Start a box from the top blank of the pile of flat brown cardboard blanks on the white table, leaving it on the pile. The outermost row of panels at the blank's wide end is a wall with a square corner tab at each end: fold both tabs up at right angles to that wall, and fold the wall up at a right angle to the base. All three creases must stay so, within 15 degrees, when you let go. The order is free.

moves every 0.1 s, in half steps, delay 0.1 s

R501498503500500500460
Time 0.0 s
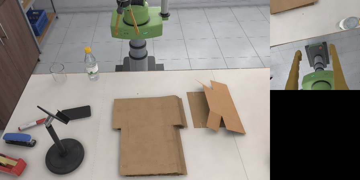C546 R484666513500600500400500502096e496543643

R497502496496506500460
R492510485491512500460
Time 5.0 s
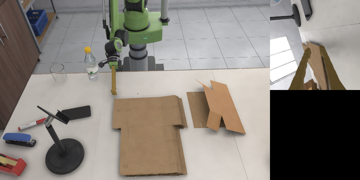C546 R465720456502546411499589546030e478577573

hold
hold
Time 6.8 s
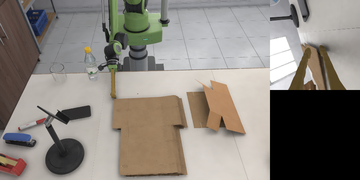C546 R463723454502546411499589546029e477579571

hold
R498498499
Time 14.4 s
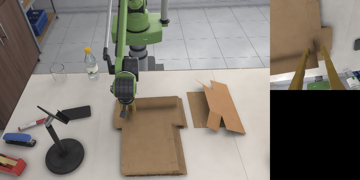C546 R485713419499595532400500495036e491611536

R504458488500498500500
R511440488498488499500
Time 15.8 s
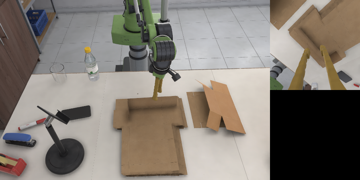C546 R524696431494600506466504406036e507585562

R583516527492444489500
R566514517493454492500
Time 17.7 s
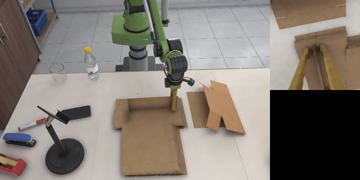C546 R539724435500600500503500400036e513590557

R499506502
hold
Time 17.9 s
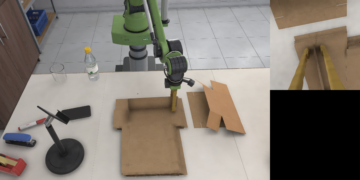C546 R539724435500600499503499400036e513590557

hold
R500494500502500501464
R500486500
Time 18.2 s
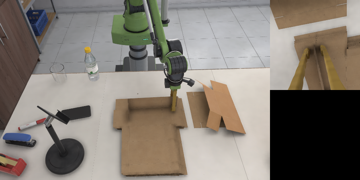C546 R539724435500600499503499400036e514590557

R499486502
R499490502500502500500
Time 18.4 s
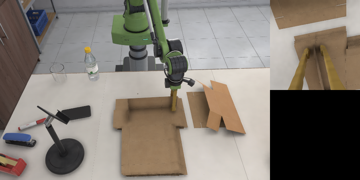C546 R539723435500600500503500400036e513589557

R500496496498512499500
R500496491500522500500
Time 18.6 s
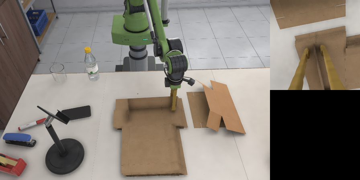C546 R539722435500600500501500400034e513589557

R499496488500530500500
R499496486500534500500
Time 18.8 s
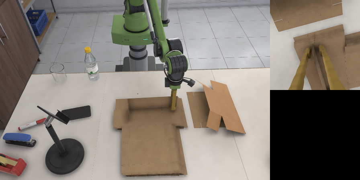C546 R539722433500600500491500400019e513590556

R497496485498536499500
R495498484498536499500
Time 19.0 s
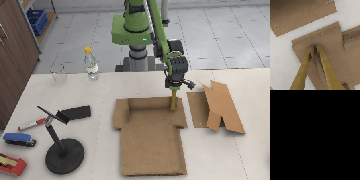C546 R539722432500600500477500403002e513591555

R494498485500536500500
R494498485500538500500
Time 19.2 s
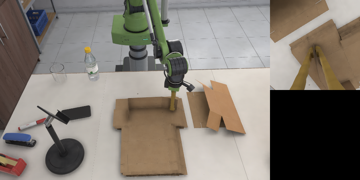C546 R538722429500600500461500408001e513592554

R492498485500538500500
R491498486498536499500
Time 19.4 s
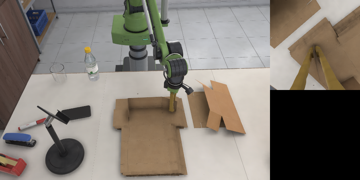C546 R537722428500600500450500413000e513593553

R491498488498536499500
R490498490500536500500
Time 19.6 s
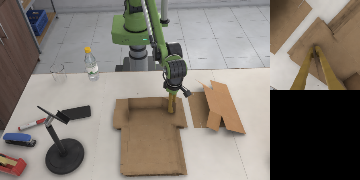C546 R536722426500600500439500421000e512594552

R488498489500536500500
R486498488500536500500
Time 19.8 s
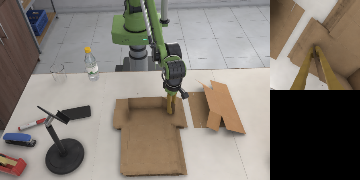C546 R535722425500600500428500430000e512595551

R485498490498536499500
R484498491498536499500
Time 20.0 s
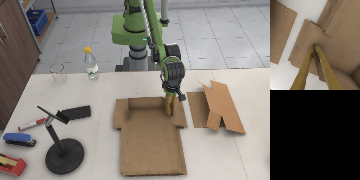C546 R534722424500600500419500441000e511595551

R485498494500536500500
R485498494500536500500
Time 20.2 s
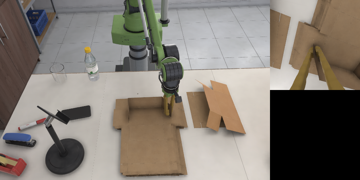C546 R532722423500600500412500453000e511596550

R485498494500536500500
R484498496498538499500
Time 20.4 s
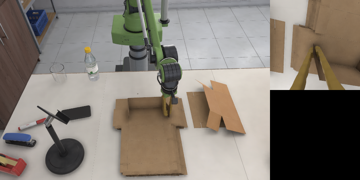C546 R530722422500600500405500469000e510596550

R483498498497538501500
R482498499499536502500
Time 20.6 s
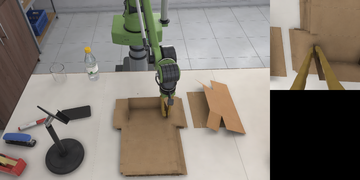C546 R528722421500600499401500484000e509596550

R487498500500530500500
R488498501500522500500
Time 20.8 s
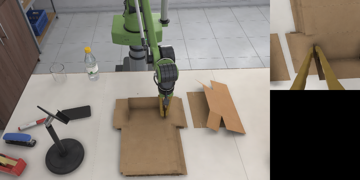C546 R527722421500600500400500493000e508596549

R495498502500512500500
hold
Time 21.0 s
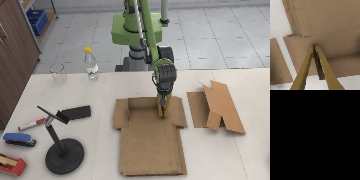C546 R525722421500600500400500500000e508596549

hold
R500498500498500499530
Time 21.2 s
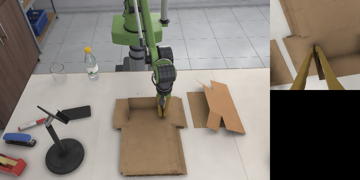C546 R525722421500600500400500501000e508596549

hold
hold
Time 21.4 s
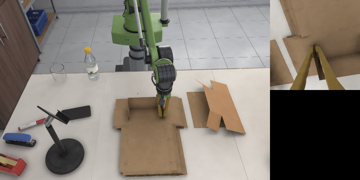C546 R525722421501600499400501501006e508596549

R501498503
R501496503
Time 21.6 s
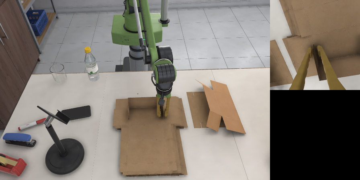C546 R525722421501600499400501501024e508596550

hold
hold
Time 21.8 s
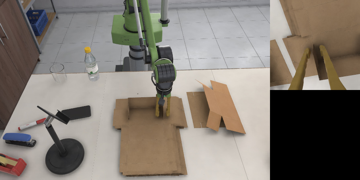C546 R525722421501600499400501501036e508596550

hold
R499494502
R499476502
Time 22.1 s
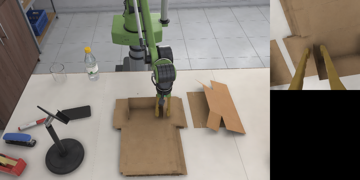C546 R525722421501600499400501501036e508596550

R501452503
R502424505
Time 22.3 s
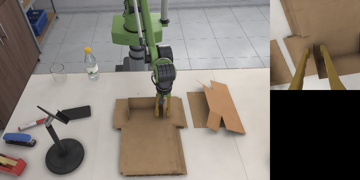C546 R525719421501600499400501501036e508594551

R500406509
R499398515
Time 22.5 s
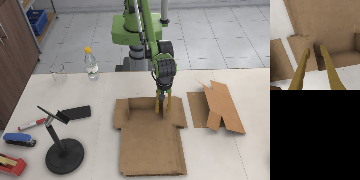C546 R525710421501600500400501501036e507590555

R498402520
R500418525
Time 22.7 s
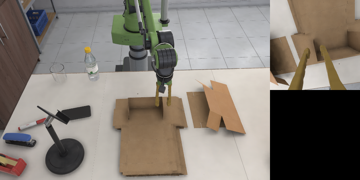C546 R525699423501600499400501501036e507586560

R501440528
R499468518
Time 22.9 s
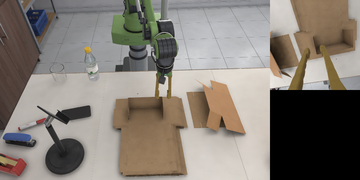C546 R525691426501600499400501501036e506583564

R499488506
hold
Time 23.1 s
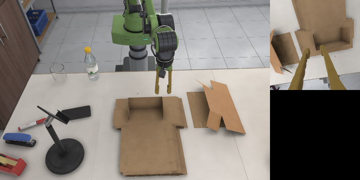C546 R525688427501600499400501501036e506582565

hold
hold
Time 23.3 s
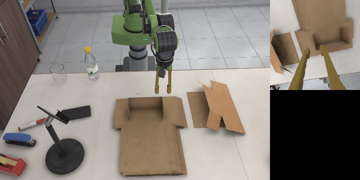C546 R525688427501600499400501501036e506582565

hold
hold
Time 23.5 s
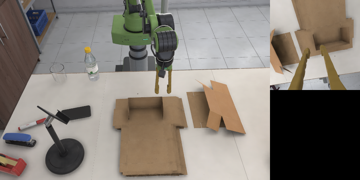C546 R525688427501600499400501501036e506582565

hold
hold
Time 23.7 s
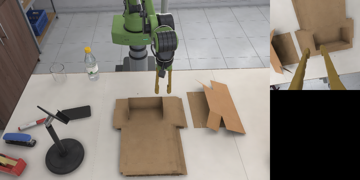C546 R525688427501600499400501501036e506582565

hold
hold
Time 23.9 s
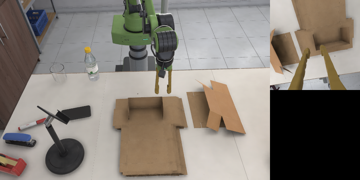C546 R525688427501600499400501501036e506582565

done
